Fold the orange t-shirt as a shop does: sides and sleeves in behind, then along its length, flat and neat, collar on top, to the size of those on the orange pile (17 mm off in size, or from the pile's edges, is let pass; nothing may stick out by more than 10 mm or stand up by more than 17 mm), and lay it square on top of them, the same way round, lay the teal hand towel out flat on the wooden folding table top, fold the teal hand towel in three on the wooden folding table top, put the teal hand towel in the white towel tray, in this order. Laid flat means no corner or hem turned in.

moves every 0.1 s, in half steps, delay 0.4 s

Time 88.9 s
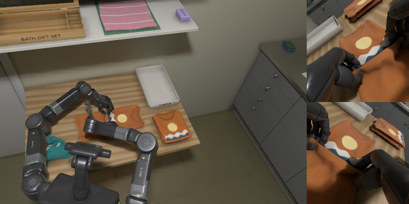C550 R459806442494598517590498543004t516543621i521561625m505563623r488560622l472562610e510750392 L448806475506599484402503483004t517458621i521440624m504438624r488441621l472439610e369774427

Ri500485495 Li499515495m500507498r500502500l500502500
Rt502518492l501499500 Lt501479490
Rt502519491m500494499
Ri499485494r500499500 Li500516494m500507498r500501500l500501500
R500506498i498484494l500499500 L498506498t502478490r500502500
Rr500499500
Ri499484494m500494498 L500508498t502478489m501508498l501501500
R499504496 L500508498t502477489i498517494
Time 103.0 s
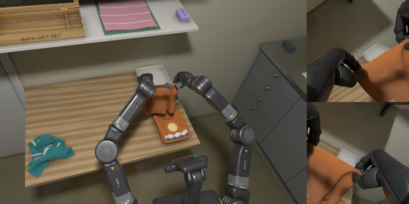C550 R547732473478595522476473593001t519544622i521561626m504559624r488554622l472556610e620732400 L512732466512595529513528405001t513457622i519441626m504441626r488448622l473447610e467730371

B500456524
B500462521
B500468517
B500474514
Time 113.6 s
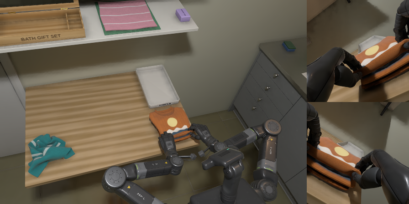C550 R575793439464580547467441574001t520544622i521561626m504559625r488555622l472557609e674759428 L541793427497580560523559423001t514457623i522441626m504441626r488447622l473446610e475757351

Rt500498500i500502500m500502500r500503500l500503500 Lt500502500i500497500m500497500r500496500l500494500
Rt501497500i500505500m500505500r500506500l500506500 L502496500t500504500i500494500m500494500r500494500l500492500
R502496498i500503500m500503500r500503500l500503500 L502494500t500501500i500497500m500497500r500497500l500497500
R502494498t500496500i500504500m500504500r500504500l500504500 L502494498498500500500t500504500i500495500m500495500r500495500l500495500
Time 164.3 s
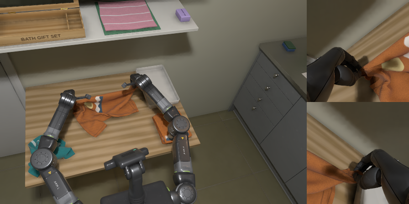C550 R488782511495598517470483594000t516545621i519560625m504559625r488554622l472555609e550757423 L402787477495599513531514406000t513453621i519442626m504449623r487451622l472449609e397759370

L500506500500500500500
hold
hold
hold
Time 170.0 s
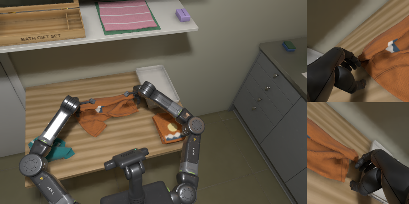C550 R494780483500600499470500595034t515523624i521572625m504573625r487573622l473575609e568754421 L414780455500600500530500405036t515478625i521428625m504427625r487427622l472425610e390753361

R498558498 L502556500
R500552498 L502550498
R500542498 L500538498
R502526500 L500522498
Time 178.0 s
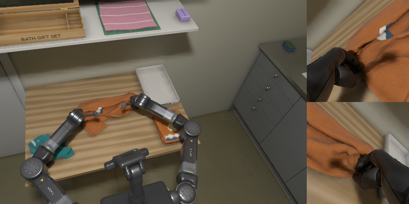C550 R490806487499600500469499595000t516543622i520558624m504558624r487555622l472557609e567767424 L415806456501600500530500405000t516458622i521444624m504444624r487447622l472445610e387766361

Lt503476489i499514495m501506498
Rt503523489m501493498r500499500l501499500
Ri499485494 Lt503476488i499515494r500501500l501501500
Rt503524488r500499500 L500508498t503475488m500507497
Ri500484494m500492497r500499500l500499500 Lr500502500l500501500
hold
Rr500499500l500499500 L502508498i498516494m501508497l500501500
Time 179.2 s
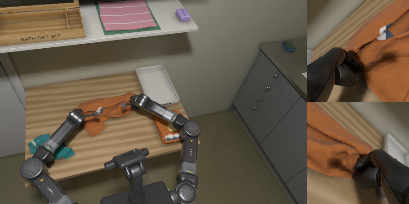C550 R491806487500600501470499595000t517543622i522557625m503555625r488552622l473554609e567767424 L415806456501600501530500405000t515457623i521444625m504445624r487449622l472447610e387766361

hold
hold
hold
Li502517493
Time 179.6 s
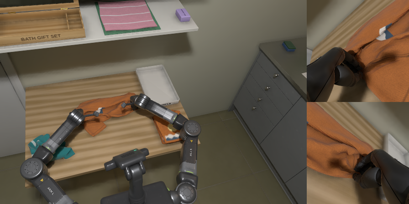C550 R490806487499600501470499595000t516544623i520557625m503555625r487551622l472553609e567767424 L416806456501600501530500405000t515457623i520444625m504445625r487450622l472448610e387766361

hold
hold
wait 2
R506496499 L500498498
R508484498 L500486500
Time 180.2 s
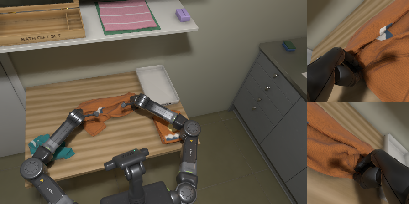C550 R490806487500600501469499595000t516544623i519557625m503555625r488551622l472553609e567767424 L415806456501600501530500405000t516457623i522445625m504445625r487450622l472448610e387765361

R510472498m501493497 L498472500
R509460496 L498460500500500502500m500508496
R511454496 L498452498
R509452496498498500500 L498452498
R510452498 L498450500
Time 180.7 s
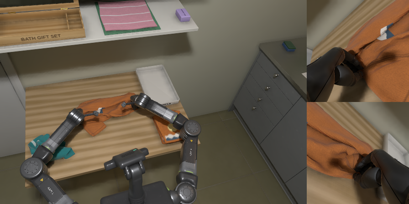C550 R491805487500600500470500595000t516544623i519557625m503555624r488551622l472553609e567766424 L415805456501600500530499405000t516456623i523445625m504445625r487450622l472448610e387765362

R509450496 L498450500
R509446496502500500500 L498446498502500502500
R509442494504500501500 L497442497504498501500e508472500
R507442494506500501500 L499440496507500503500
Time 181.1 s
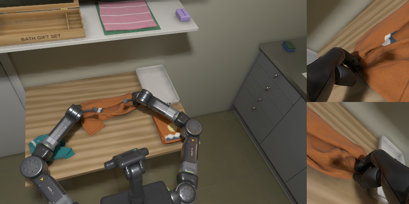C550 R493796487500600500469500595000t516544623i519557625m503555625r488551622l472553609e568763423 L414796456500600500530500405000t516455622i523445625m503446624r487450622l472448610e388762362

R507440494509500502500 L499440496507500503500
R507438494509500502500 L499440496509500502500
R507438494509500502500 L499438496509500502500
R507436492509500502500 L499438496509500502500
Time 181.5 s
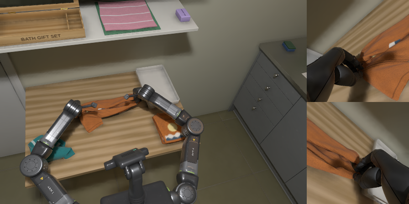C550 R495786486499600501469499595000t516544623i519557625m503554625r488551622l472553609e568758422 L414786456499600502531502405000t516455622i523445625m503446624r487450622l472448610e389757362

R507438494509500502500 L499436496509500504500
R507438494509500502500 L499438496509500504500e510470498
R507438494507500503500 L499438496507500503500
R505438493507500503500 L499440496507500503500
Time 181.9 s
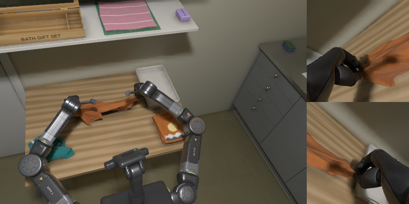C550 R496774486498600507469493595000t516544623i519557625m503555625r488551622l472553609e569753421 L413774456497600507531508405000t516455622i523445625m503446624r487450622l472448610e389753361

R505440493507500503500 L499442496509500502500
R505444493509500502500 L499444496509500502500
R505446493509500502500 L499446496507500503500
R503448493507500503500 L502448498507500503500
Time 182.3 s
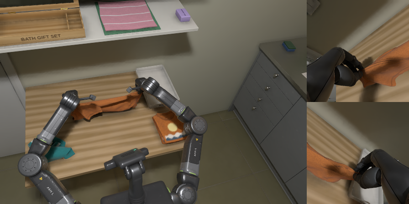C550 R497763485496599512469487594000t516544623i519557625m503555625r488551622l472553609e570749419 L413762456495599512530513406000t516455622i523445625m503446624r487450622l472448610e391747360

R503450495507500503500 L502450498507500503500
R501454496507500503500 L500456498507500503500
R501458496506500501500 L499458496506500501500
R501462496504500501500 L502462498504500501500
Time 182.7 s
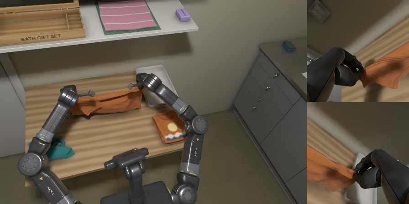C550 R497752484495598517469482594000t516544623i519557625m503555625r488551622l472553609e569745418 L413752456494598517530518406000t516455622i523445625m503446624r487450622l472448610e393743359

R503468495504500501500 L502468498504500501500
R503480495 L502480498
hold
hold
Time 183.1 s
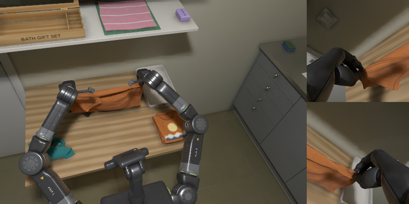C550 R498743484494598521470478593000t516544623i519558625m503555625r488551622l472553609e568741416 L413744456493597521530522407000t516455622i523445625m503446624r487450622l472448610e395740359

R500498498 L500498498
R500498498
hold
hold
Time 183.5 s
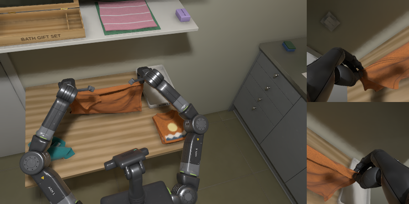C550 R498740484493597522470477592000t516544623i519558625m503555625r488551622l472553609e568739416 L413740456492597523530524408000t516455622i523445625m503446624r487450622l472448610e396739360

hold
hold
hold
hold
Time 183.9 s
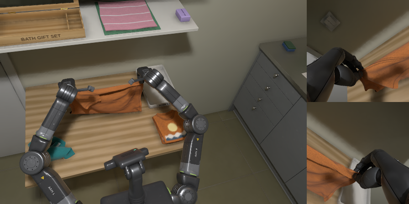C550 R498740484493597522470477592000t516544623i519558625m503555625r488551622l472553609e567739416 L413740456492597523530524408000t516455622i523445625m503446624r487450622l472448610e396739360

hold
hold
hold
hold
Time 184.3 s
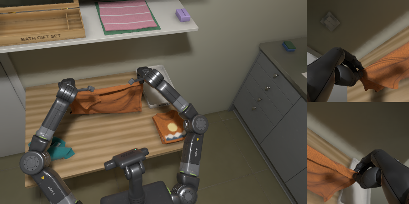C550 R498740484493597522470477592000t516544623i519558625m503555625r488551622l472553609e567739416 L413740456492597523530524408000t516455622i523445625m503446624r487450622l472448610e396739360

hold
hold
hold
hold
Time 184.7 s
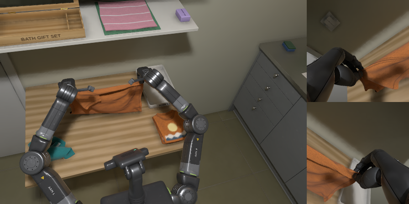C550 R498740484493597522470477592000t516544623i519558625m503555625r488551622l472553609e567739416 L413741456492597523530524408000t516455622i523445625m503446624r487450622l472448610e396739360

hold
hold
R506500489 L503500487
R509504477 L507504476e487500486
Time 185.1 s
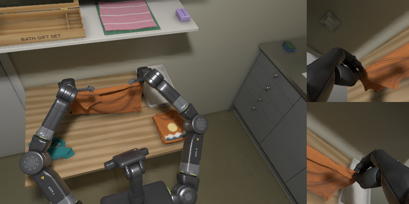C550 R498740484493597522470477592000t516544623i519558625m503555625r488551622l472553609e567739416 L413741456492597523530524408000t516455622i523445625m503446624r487450622l472448610e396739360

R514508468 L509508467
R513510466 L511508465
R515512466 L509512465
R515514466 L510514463
R516516462500500502500 L510516461
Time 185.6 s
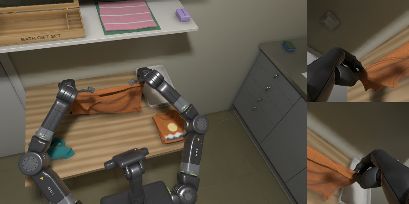C550 R498741482493597522470477592000t516544623i519558625m503555625r488551622l472553609e569740415 L413741454492597523530524408000t516455622i523445625m503446624r487450622l472448610e394739358

R516518460 L512518459
R518520459 L512520459
R516522460 L513522458
R516526460 L513524458e478510474
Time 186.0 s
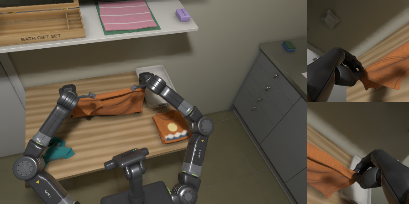C550 R501744476493597523470476592000t516544623i519558625m503555625r488551622l472553609e576741415 L415744448492597523530524408000t516455622i523445625m503446624r487450622l472448610e390740354

R514528460 L513526458
R514532460 L512530459
R512534459 L512534459
R512538461 L512538461500500498500
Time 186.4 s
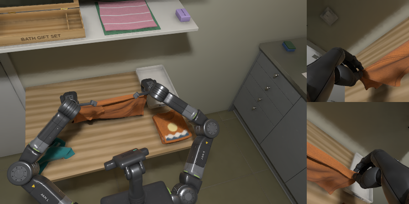C550 R504748469492597523470475592000t516544623i519558625m503555625r488551622l472553609e583744413 L417748440492597523530524408000t516455622i523445625m503446624r487450622l472448610e386742350

R512540461498500498500 L512540461
R512544463 L512544463498500498500
R512546463 L510546463
R513546464e525516491 L511546465e486516483
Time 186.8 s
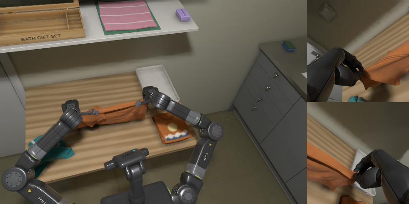C550 R507754461492597523470476592000t516544623i519558625m503555625r488551622l472553609e588747412 L420754433492597523530524408000t516455622i523445625m503446624r487450622l472448610e382745345

R511548465e523514491 L511548465e488514482
R511546465 L511546465
R511546465498500500500 L511546465498500498500
R511546467 L511546467
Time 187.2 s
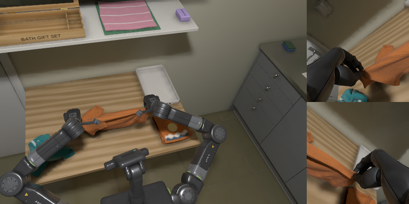C550 R509763454493597522470476592000t516544623i519558625m503554625r488551622l472553609e594751411 L422763426493597522530524408000t516455622i523445625m503446624r487450622l472448610e378749341

R510544469498500498500 L510544469
R510544469 L510544469
R508542470 L510542469498500500500
R508542472 L508542472
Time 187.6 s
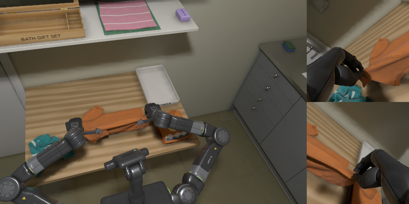C550 R511772447493597522470477593000t516544623i519558625m503554625r488551622l472553609e598754409 L424772419493597522530523407000t516455622i523445625m503446625r487450622l472448610e375752337

R509542474498500500500 L509540474
R509540476 L509540474
R509538476 L507538476e494510489
R507536476 L507536476498500500500
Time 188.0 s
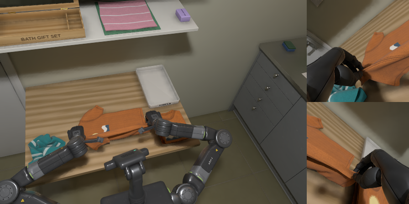C550 R513780442493597521470478593000t516544623i519558625m503554625r488551622l472553609e601757408 L426780414493597521530522407000t516455622i523445625m503446624r487450622l472448610e373756335

R506534478 L507534478
R506532480498500498500 L506532480
R506530482 L504530483
R505526485 L505526485500500498500
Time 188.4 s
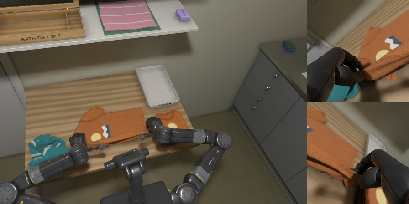C550 R514790437493598521470478593000t516544623i519558625m503554625r488551622l472553609e604761407 L428789409493598521530522407000t516455622i523445625m503446624r487450622l472448610e372759333

R503522487 L505522487
R502514489 L504514489
hold
hold
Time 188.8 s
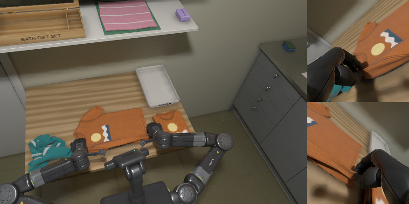C550 R515796434493598520470479593000t516544623i519558625m503554625r488551622l472553609e605764407 L429795406493598520530521407000t516455622i523445625m503446624r487450622l472448610e371761332

hold
B496500500
B483500500
B469500500
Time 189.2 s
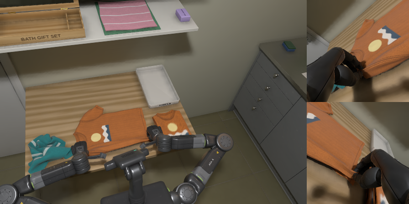C550 R516800432493598520470479593000t516544623i519558625m503554625r488551622l472553609e606765406 L429800403494598520530521407000t516455622i523445625m503446624r487450622l472448610e371763331

B461500500
B466500500
B480500500
hold
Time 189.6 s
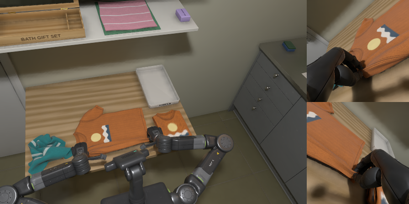C550 R516801430494598519470480593000t516544623i519558625m503554625r488551622l472553609e606765404 L430800402494598519530520407000t516455622i523445625m503446624r487450622l472448610e371763329

hold
hold
L501494496
hold
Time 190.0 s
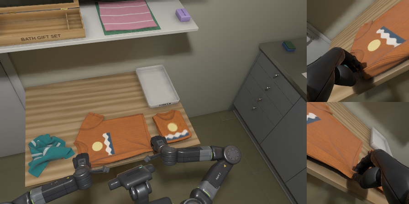C550 R521799415493598520470479593000t516544623i519558625m503554625r488551622l473553609e611765391 L435799387494598520530521407000t516455622i523445625m503446624r487450622l472448610e376762316

hold
hold
hold
hold
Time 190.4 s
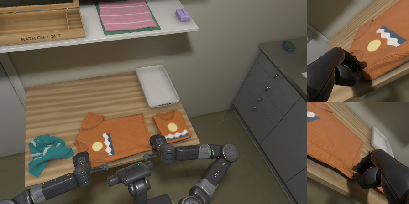C550 R521800417494598519470480593000t516544623i519558625m503554625r488551622l473553609e610765392 L434800389494598520530521407000t516455622i523445625m503446624r487450622l472448610e376763317

hold
R500500498t503523488i501483493 L500500498t503477488i497515493m501507497
Rt502515494i501488496m501496498r500502500l500502500 Lt502486493i497511495m501504498r500497500l500498500
R500498500498500498500t500496500i501500499m501505500r500510500l500506500 L498498498498500498500t500504500i498498499m501495500r500493500l499491500
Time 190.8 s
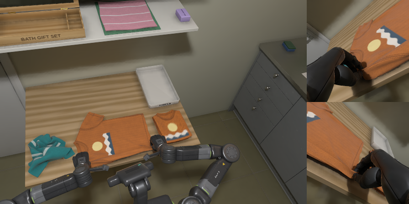C550 R521800417494598519470480593000t516544623i519558625m503554625r488551622l473553609e611765392 L434800389494598520530521407000t516455622i523445625m503446624r487450622l472448610e376763317

R500490500496500499500t498492502i499500500m500503501r500507500l500506500 L498490500496500499500t500509502i498498500m500497501r500493500l500493500
R498484502496500499500t498485502i500506500m500509501r500508500l500511500 L497484503494500499500t500516502i499492500m500491501r500493499l500492500
R498480502496500499500t499490501i500503500m500504500r500503500l500505500 L497480505494500499500t500511502i500496501m500496501r500495500
R497478505495500497500t500491500i500507500m500507500r500507500l500508500 L497480505496502499500t500509501i500493500m500493500r500491500l501493500
R497478505493500497500t500499500i500501500m500501500r500503500l500502500 L497480505495500497500t500502500i500498500m500498500r500495500l500496500
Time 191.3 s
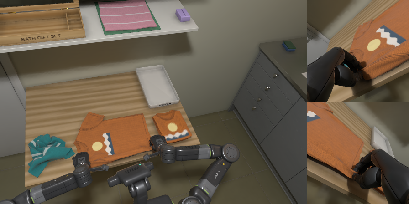C550 R521800417494598519470480593000t516543623i521558626m504556625r487554621l473555609e610765392 L434800389494598519530520407000t515456622i522443625m504444624r487447622l472445610e375763316

R497480505493500497500t500495500i500506500m500506500r500507500l500507500 L497482505493500497500t500506500i500493500m500494500r500491500l500492500
R499482504494500499500t500498500i500503500m500502500r500503500l500503500 L497480505493500497500t500501500i500499500m500499500r500498500l500498499
R497482505494500499500t500493500i500508500m500507500r500508500l500507500 L497480505494500499500t500506500i500494500m500494500r500494500l500493499
R497480505494500499500t500498500i500502500m500502500r500502500l500502500 L495480505496500499500t500502500i500499500m500498500r500499500l500498500
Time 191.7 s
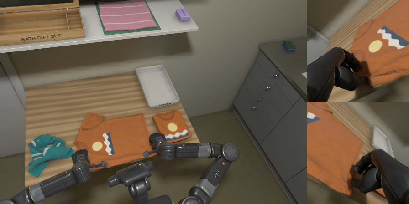C550 R520797418495599515470484594020t515529624i521563625m504564625r487563622l472566609e609764392 L433797390495599515530516406020t515471625i521436625m504436625r487437621l473435610e376761317

R495480505495500497500t500493500i500506500m500506500r500506500l500506500 L495482507496500499500t500507500i500493500m500493500r500493500l500493500
R495482507495500497500t500498500i500502500m500502500r500501500l500502500 L495484507495500497500t500502500i500499500m500499500r500498500l500499500
R495484507495500497500t500494500i500505500m500505500r500505500l500505500 L497484507493500497500t500506500i500495500m500495500r500494500l500495500
R497484507496500499500t500498500i500502500m500502500r500502500l500502500 L497484505494500499500t500502500i500499500m500499500r500499500l500499500
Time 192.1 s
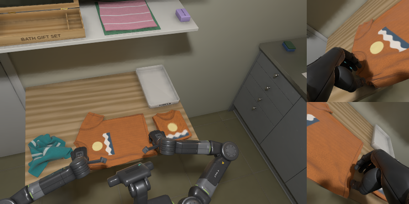C550 R520793419496599510470489595030t515525624i521570625m504569625r487570622l472572609e608762393 L433793391497599511530511405029t515475625i521431625m504431625r487431621l472429609e376760318

R497484505496500499500t500497500i500503500m500503500r500503500l500503500 L497484505496500499500t500503500i500496500m500496500r500497500l500496500
R497486505496500499500r500502500 L497486505496500499500t500502500
R497488505496500499500 L497486505
R497490505 L497490505498500498500
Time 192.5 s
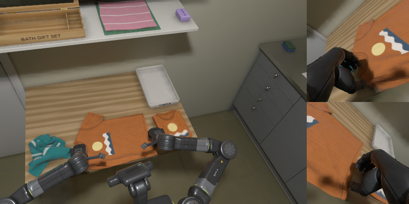C550 R519790420498600507469493595039t515520624i521574625m504574625r487574622l472576609e606760394 L432791392498600507531507405038t515480625i521427626m504427626r487426622l472424609e377759319

R498492502 L498492502
R500494500500500500500
hold
hold
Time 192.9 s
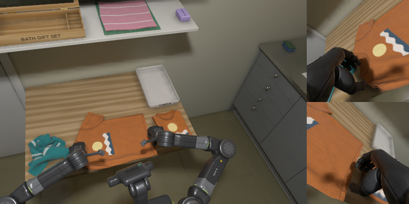C550 R518789421499600504469496595042t514518624i521576625m504576625r487576622l472578609e604759395 L431789393499600504531504405043t515482624i521424626m504424626r487424622l472421609e378757320

hold
B503500500
B513500500
R500500500 B526500500
L499504504498500500500 B539500500
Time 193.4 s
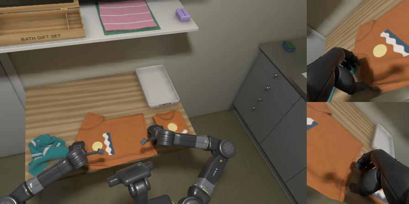C550 R518788422499600504469496595043t514518624i521576625m504576625r487577622l472578609e604759395 L431788394499600504531504405043t515482624i521424626m504424626r487424622l472421609e378757320

L499502504 B548500500
B552500500
B551500500
B546500500
